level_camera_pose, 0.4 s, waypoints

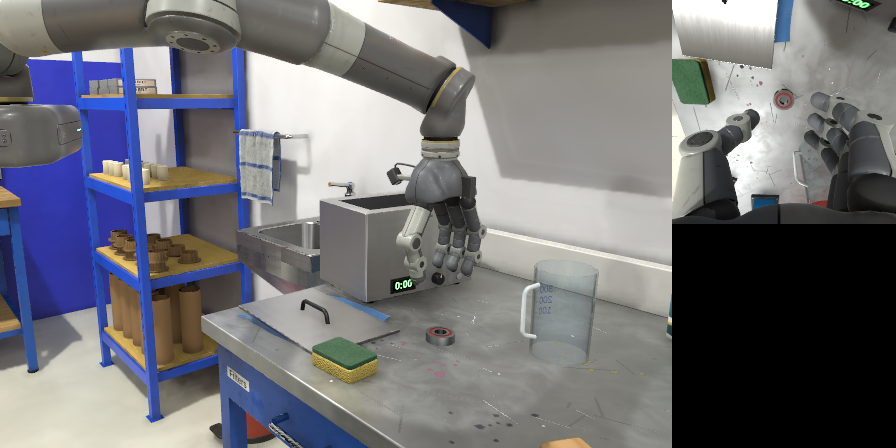R 165 264 884, 1 100 2, 75 -2 67, 66, tips 0 -46 176, 30 43 178, 0 44 178, -30 43 178. Camera 1179, 0 22 98, 100 0 0
R541566471501600502575498567066t500500500i500500500m500500500r500500500

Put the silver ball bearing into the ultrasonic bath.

R543586468502600502570497572066
